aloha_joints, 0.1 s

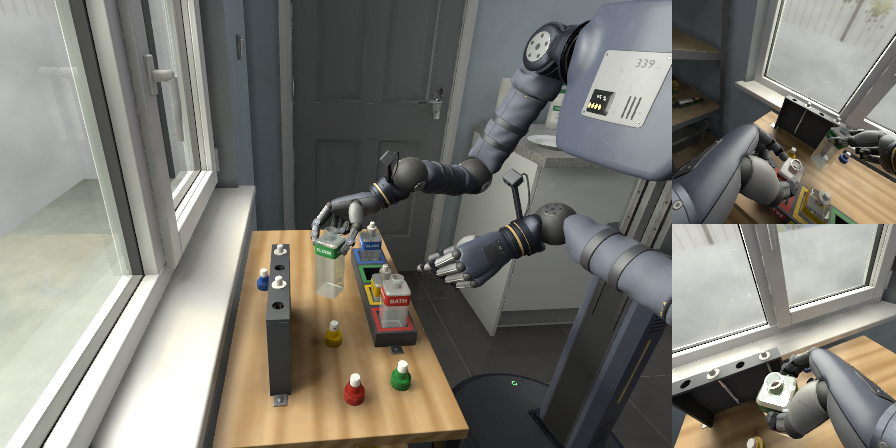R joints 13 16 -28 103 -10 -59 96, 598 -119 174, 49 52 -70, 72 -69 -1, 44, tips 15 14 124, 23 73 125, 7 73 125, -10 40 60, -21 39 54. L joints 29 31 -84 121 -29 -77 148, 435 -3 179, 49 -66 -57, -80 -59 0, 16, tips 15 -25 125, 15 -68 125, 6 -44 74, -10 -40 66, -21 -39 59. Torso joints 778. Camera 776 546 556, -25 -86 -44, -97 26 3
[0.510, 0.543, -1.463, 2.106, -0.507, -1.346, 2.579, 0.17, 0.015, -0.025, 0.125, 0.015, -0.068, 0.125, 0.006, -0.044, 0.074, -0.010, -0.040, 0.066, -0.021, -0.039, 0.059, 0.220, 0.279, -0.483, 1.806, -0.167, -1.028, 1.672, 0.46, 0.015, 0.014, 0.124, 0.023, 0.073, 0.125, 0.007, 0.073, 0.125, -0.010, 0.040, 0.060, -0.021, 0.039, 0.054, 0.778]

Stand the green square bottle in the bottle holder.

[0.510, 0.543, -1.463, 2.106, -0.507, -1.347, 2.579, 0.16, 0.015, -0.025, 0.125, 0.016, -0.068, 0.125, 0.006, -0.043, 0.074, -0.010, -0.040, 0.066, -0.021, -0.039, 0.059, 0.200, 0.216, -0.468, 1.917, -0.299, -1.236, 1.742, 0.31, 0.016, 0.029, 0.123, 0.023, 0.066, 0.124, 0.006, 0.065, 0.123, -0.010, 0.041, 0.057, -0.021, 0.040, 0.052, 0.778]
